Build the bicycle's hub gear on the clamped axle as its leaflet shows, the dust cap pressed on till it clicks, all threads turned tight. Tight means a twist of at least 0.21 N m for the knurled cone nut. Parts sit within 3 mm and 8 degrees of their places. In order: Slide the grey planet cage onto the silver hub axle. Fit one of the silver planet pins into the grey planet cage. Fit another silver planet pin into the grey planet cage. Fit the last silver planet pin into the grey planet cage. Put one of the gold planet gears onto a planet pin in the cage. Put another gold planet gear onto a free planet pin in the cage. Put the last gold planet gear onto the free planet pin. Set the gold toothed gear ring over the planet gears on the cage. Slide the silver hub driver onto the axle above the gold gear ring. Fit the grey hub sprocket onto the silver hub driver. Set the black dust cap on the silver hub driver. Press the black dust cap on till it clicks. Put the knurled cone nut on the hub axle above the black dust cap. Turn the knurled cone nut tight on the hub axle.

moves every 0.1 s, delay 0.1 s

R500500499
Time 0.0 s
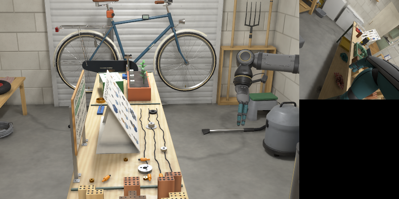C519 R587617552500600500472500404081t513490603i518589604m503590605e664578551

R498503491
R495508478
R492514461
R491518447
R493520436
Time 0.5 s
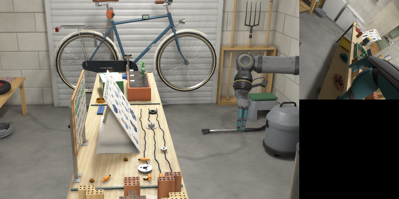C519 R585620544500600500472500404081t513490603i518589604m503590605e664577549

R498521429
R505519426
R513516424
R519513424
R523511425
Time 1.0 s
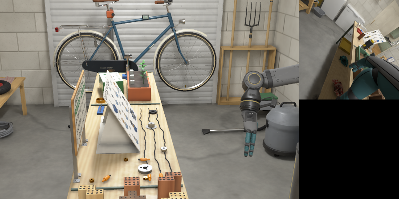C519 R586628514500600500472500404081t513490603i518589604m503590605e668573541

R525510425
R526509426
R527509425
R527509425
R529509426
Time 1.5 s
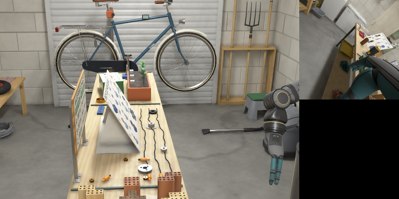C519 R597633482500600501471501404081t513490603i518589604m503590605e672573539

R532509428
R539509432
R546509437
R555509444
R561509452
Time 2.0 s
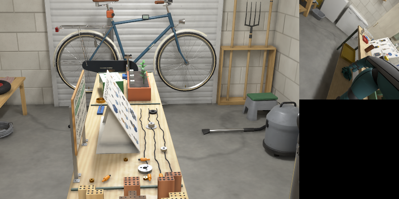C519 R613637453500600501471501404081t513490603i518589604m503590605e670570533

R566508458
R569508462
R570508464
R570508465
R570509466
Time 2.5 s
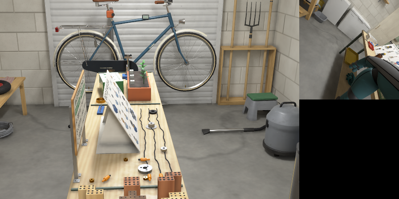C519 R641641435499600501471500404081t513490603i518589604m503590605e674570531

R571509466
R572510469
R574512475
R574515488
R573518502e516503493
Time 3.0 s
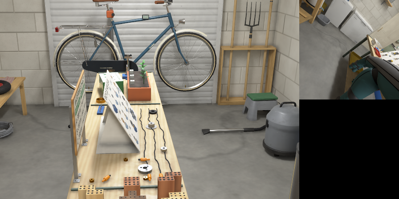C519 R672646423499600501471500404081t513490603i518589604m503590605e677569522

R567520515e521505504
R557521525e523507513
R545519527e520508517
R533515525
R521510517
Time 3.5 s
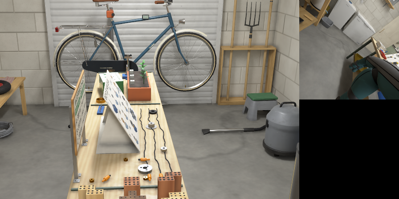C519 R698654430499600500471499404081t513490603i518589604m503590605e685571523

R510505509
hold
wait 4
R498499499
R498499498
hold
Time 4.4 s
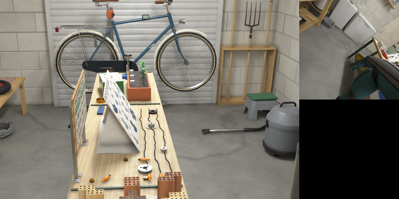C519 R702656434500600500472500404081t513490603i518589604m503590605e688573526

R499499499
hold
hold
hold
B499498498
B498493493
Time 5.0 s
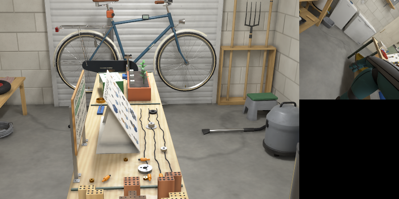C519 R702656433500600500472500404081t513490603i518589604m503590605e688573526

B496487485
B493480477
B490473469
B488467462
B486461455
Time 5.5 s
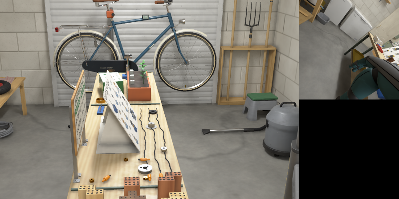C519 R686656437500600500464500407081t513490603i518589604m503590605e680573530

B483456448
B481451442
B479446437
B477442433
B475439429
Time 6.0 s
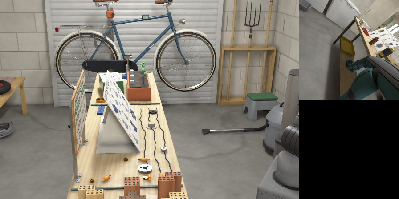C519 R646656453500600500446500416081t513490603i518589604m503590605e660573544

B474436425
B473434422
B472432420
B472431419
B472431419
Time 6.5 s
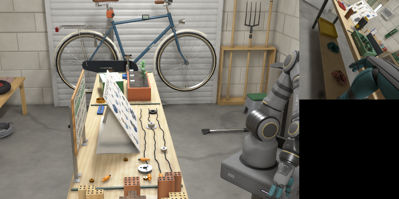C519 R598656488500600500424500435081t513490603i518589604m503590605e638573571

B472432420
B472433421
B473434422
B474436425
B475439428
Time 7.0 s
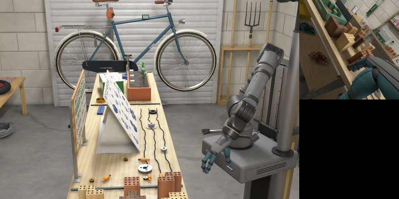C519 R561656537500600500409500459081t513490603i518589604m503590605e623573605

B477442433
B479446438
B481451443
B483457448
B486462455
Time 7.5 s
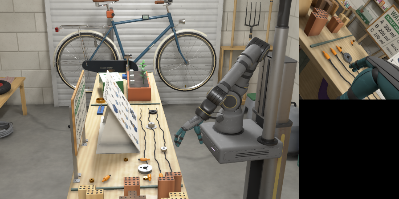C519 R543656583500600500402500482081t513490603i518589604m503590605e618573635

B488467462
B491473469
B493480477
B495487485
B497494493
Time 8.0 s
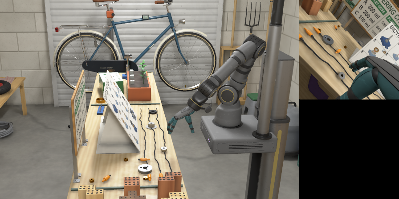C519 R537656607500600500400500493081t513490603i518589604m503590605e619573652

hold
hold
hold
hold
hold
hold
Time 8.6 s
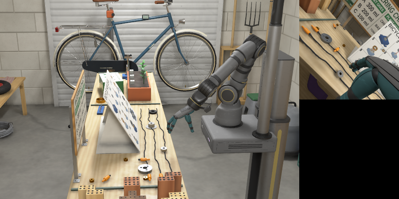C519 R537656608500600500400500494081t513490603i518589604m504590605e620573653

Ri501500500
Rm501500500
Ri502500500m502500500
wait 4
R490503492t500501500i500497501m500499500
R481506483t500504501i500492501m500495500
R469509472t500505501i500493501
R463511466t500507501i500495500m500495500
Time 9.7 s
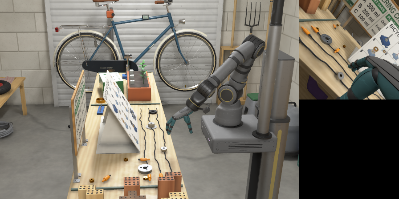C519 R535657606500600500400500494081t513491604i520586605m505588605e616573651

R457513460i500498500m500495500
R453515456i500499500m500499500
R450517454t500514501i500493501m500493500
R450518454t500501500i500499500m500499500
R453516458t500511501i500495501m500493500
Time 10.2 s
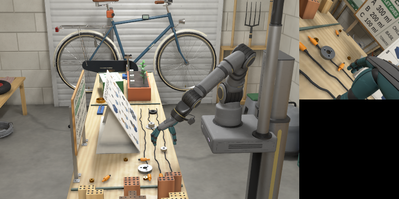C519 R517662588500600501400500494068t513500605i520579606m505582605e602581631

R459514462t500494499i500503499m500501500e469540468
R467511470e477537474
R475509476t500493499e484532479
R485505485e490521487
hold
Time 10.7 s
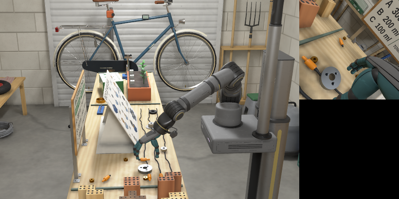C519 R500668573500600501400500494068t513500605i520579605m505580605e588597618

hold
R499499501
hold
R499501500
R500507497
R500514494
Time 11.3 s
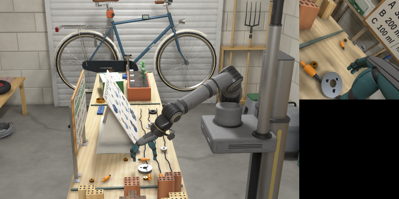C519 R499669571500600500400500494069t513499605i520580605m505580605e587599617

R501518494e500514492
R500518496e501514492
R500516499e501512493
R500513500e500509495
R500509501
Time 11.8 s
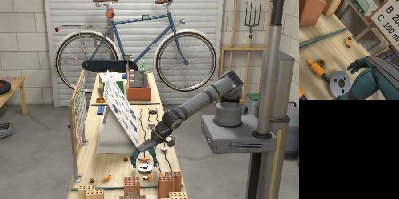C519 R499676569500600500400500494069t513499605i520580605m505580605e587604614

hold
hold
hold
Rt500502500i500497500m500498500
Rt500505500i500494500m500495500
Ri500494500
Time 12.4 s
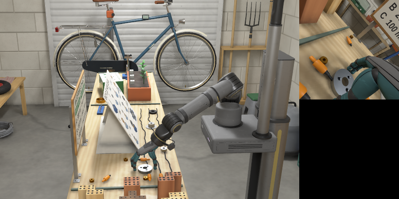C519 R499678569500600500400500494067t513500605i520578605m505579605e587606613

Rt500504500i500494500m500495500
Rt500504500i500494500m500495500
Rt500504500i500494500m500495500
Rt500504500i500495500m500495500
Rt500499500i500500501m500495500
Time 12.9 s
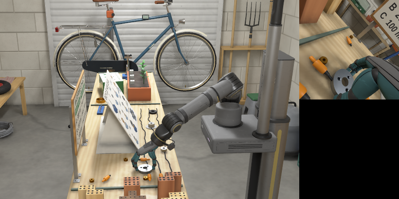C519 R499678569500600500400500494053t513505605i520570605m505572605e587606613

Rt500499500i500501500m500495500
Rt500501500i500499500m501500500
Rt500509500i500496500m500498500
Rt501518499i500492500m500494499
Rt501523498i499489499m500490498
R499494501
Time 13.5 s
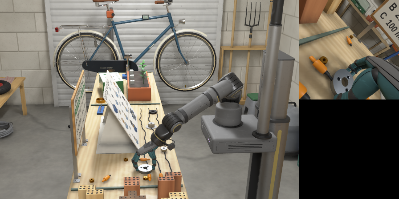C519 R499678569500600500400500494050t513506605i520570606m505569605e587606613

R499487501t501521497i499488498m500489497
R499477502
R500471506
R499470520t502522497
R498472537500502500500
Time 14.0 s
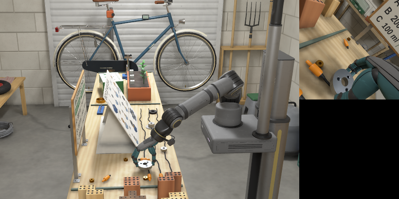C519 R499672569500600500400500494049t512507605i520569605m505568605e588603614

R497475555500503500500
R497477565500504500500
R497479571500504500500
R497479572500504499500
R496480573501504499500
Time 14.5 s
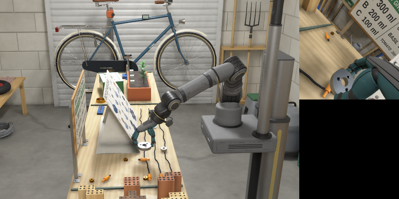C519 R498662591499600500400499498049t513507605i521569605m505568605e592589624

R496479572501505499500e502471537
R496479572501505500500
R495479572500505500500
R493480572500504500500
R490480572500504500500
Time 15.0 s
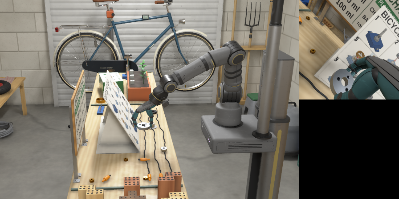C519 R496653622500600500400500504049t513507605i521569605m505568605e593576640

R488479572500504500500
R488479572500505500500
R490479572501505500500
R493479572501504500500
R497479572500504500500
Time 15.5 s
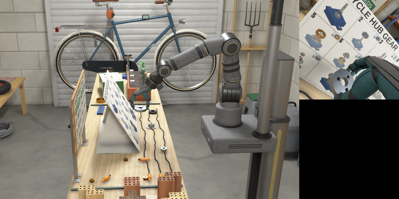C519 R492644652500600500401500511049t513507605i521569605m505568605e592570656

R501479571500504500500
R504482565500504499500
R505484558501503499500
R505487547501503500500
R504489536
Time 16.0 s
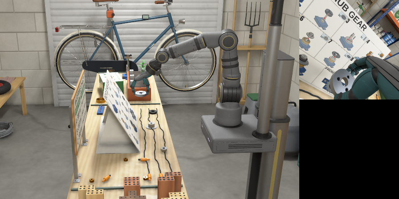C519 R492636682500600500401500516049t513507605i521569605m505568605e593568669

R503493522t503522497i498489499m499491498
R501496510500501500500
hold
R499499501
hold
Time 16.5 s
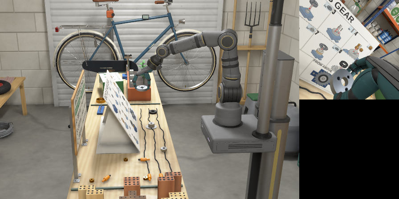C519 R494634691500600500402500518049t514507605i520569605m504568605e594568669

hold
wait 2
Rt500521497
hold
R500500499
hold
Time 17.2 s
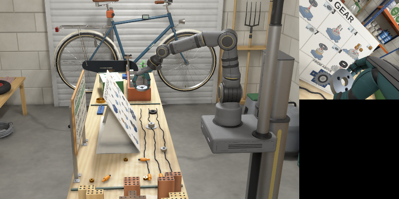C519 R494634691500600501402500518049t514507605i519569605m504568605e594568670

hold
hold
hold
B501497500
Rt499521497m501491499 B503491500
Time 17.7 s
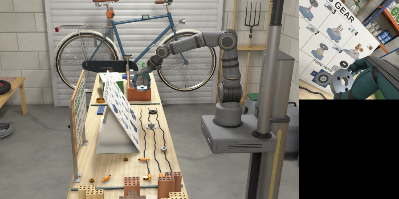C519 R494634691500600501402500518049t514507605i519569605m504568605e594568669

B505483500
B507475500
B509468500
B512461500
B514455500
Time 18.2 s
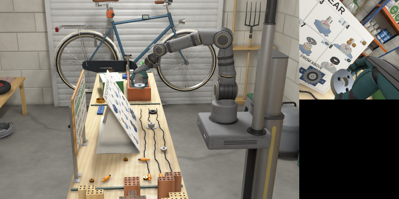C519 R490634703500600501402500519049t512508605i520569605m505568606e590568679

B515450500
B516445500
B517441500
Rt503521498m500490498 B519437500
B520434500
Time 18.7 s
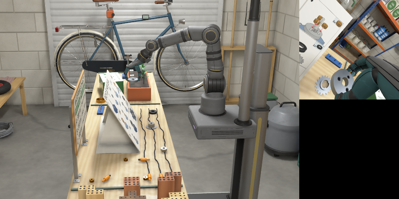C519 R479634731500600501402500519049t511508605i520569605m505568606e580568706

B521431501
B521430501
B521429500
B521430500
B520431500
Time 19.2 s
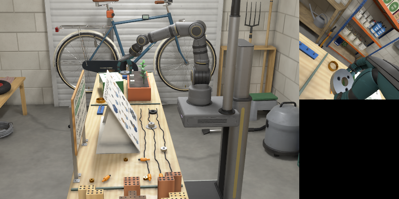C519 R466634767500600501402500518049t513507605i520569605m505568606e567568741

B520433500
B519435500
B518439500
B517443500
B516448500
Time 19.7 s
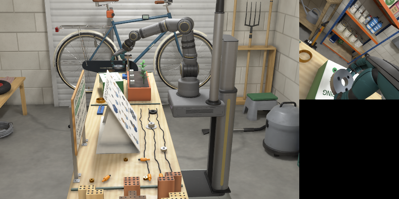C519 R454634800500600500402500518049t513507605i520569605m505568606e555568776

B514453500
B512460500
B510466500
B508473500
B506480500
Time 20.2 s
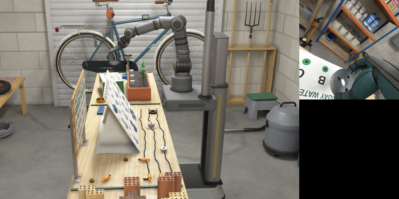C519 R446634822500600500402500518049t513507605i520569605m505568606e546568799

B504488500
R500499499 B502495500
hold
hold
R503502514500503500500
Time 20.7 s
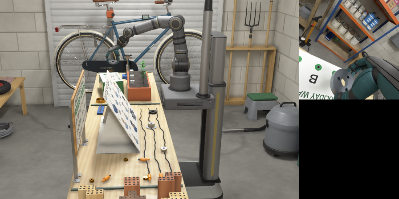C519 R444634826500600501402500518049t513507605i520569605m505568606e544568805

R507506529499507500500
R511509547499511500500
R514512557499513500500
R516514567499515500500
R518515572499517500500
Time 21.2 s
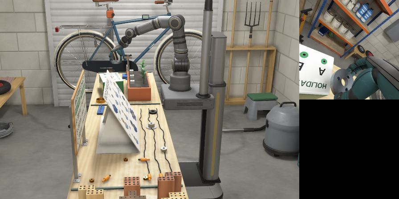C519 R448637842500600499405500531049t513507605i520569605m505568606e544568809

R518515574499517500500
R518515574499518500500
R518516574499517500500
R518516573499517500500
R517515568500516500500e498513534
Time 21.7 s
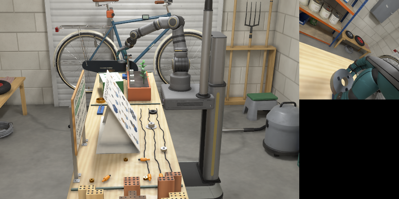C519 R456644874499600497416501554049t513507605i520569605m505568606e544571825

R515513561500515500500
R512510549500512500500
R509507537500509500500
R505503522
hold
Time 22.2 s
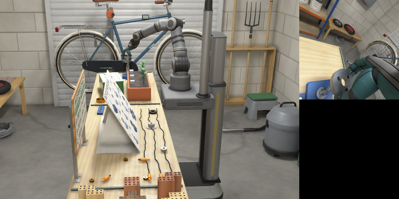C519 R462649896499600496427501569049t513507605i520569605m505568606e543576837

hold
Rt501521497i500488499
hold
R500500498
R500503494501501500500
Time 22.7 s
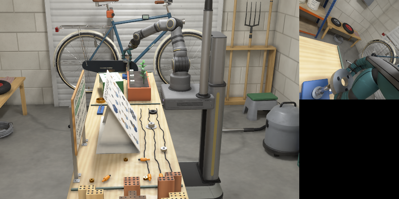C519 R462649898498600497428501569049t513507605i521569605m505568606e543577838

R500505489502502499500
R499507487503502498500
R499506487
R500504491502501499500
R500503494
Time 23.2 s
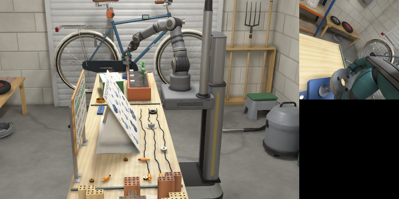C519 R462652894500600500429500571049t513507605i521569605m505568606e541575835

R500506497501500499500
R499510498
R499513499
R499513500
R500513500
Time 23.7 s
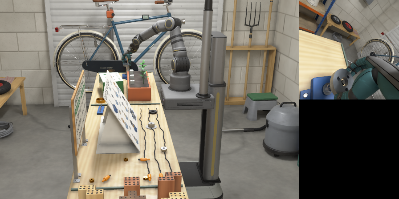C519 R462656893501600501429500571049t513507605i521569605m505568606e540575834

R500513500
R500514500
R499514500
R499513500
R500512500
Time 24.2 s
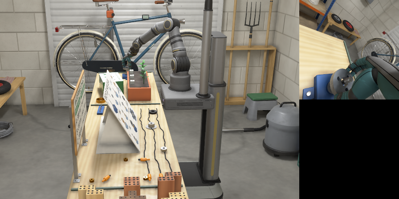C519 R462662893501600501429500571049t513507605i521569605m505568606e538577836

R500510500
R500506500
R499504499t503521497i498488499
R500502500
hold
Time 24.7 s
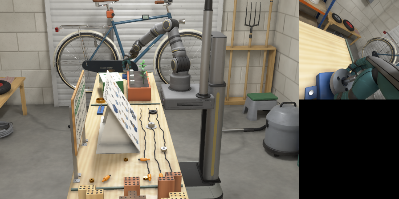C519 R462666893501600501429500571049t513507605i521569606m505568606e536578837

R500500500
hold
hold
R499503500
R499507500
R499509500
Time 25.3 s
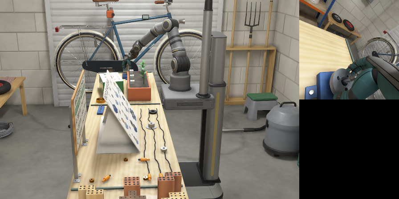C519 R462666893501600501429500571049t514508605i520569606m505568606e536578837

R500509500t500521497
R500508500
R500507499
hold
R500501500
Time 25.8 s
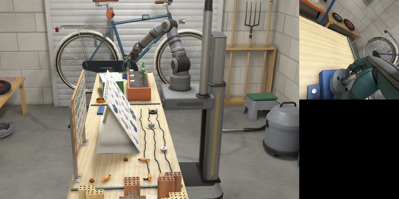C519 R462670893501600501429500571049t513507605i520569606m505568606e534579838

hold
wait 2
Rt501516498i499491499m500493498
Rt500505500i500497500m500497500
Rt500499500i500501500m500501500
Rt500499500i500502500
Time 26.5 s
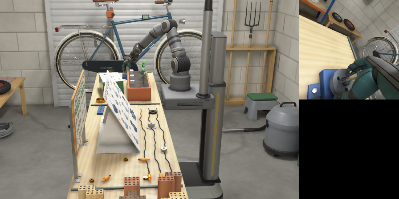C519 R462671893501600501429500571050t513507605i520569606m505568606e534579838

Rt500499500i500502500m500502500
Rt500498500i500503500m500503500
Rt500495500i500506500m500507500
Rt500493500i500507500m500509500
Rt500496500
Ri499503500
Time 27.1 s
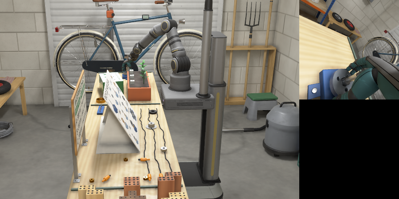C519 R462671893501600501429500571065t513499605i521577606m505577606e534579838

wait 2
R499499500
R499494500
R499487500
R500479499
R500472499
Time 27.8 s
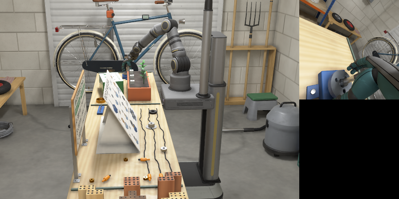C519 R462668893501600501429500571068t513499605i520579606m505579606e535578837

R500462500
R499455498
R498455489
R496462478
R495472473
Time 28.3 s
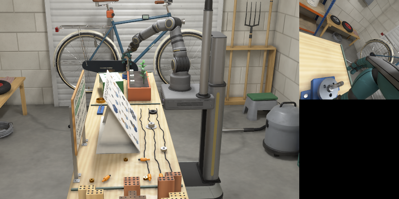C519 R462651891501600501429500571068t513499605i520579606m505579606e540575833

R495481474
R496489483
hold
hold
hold
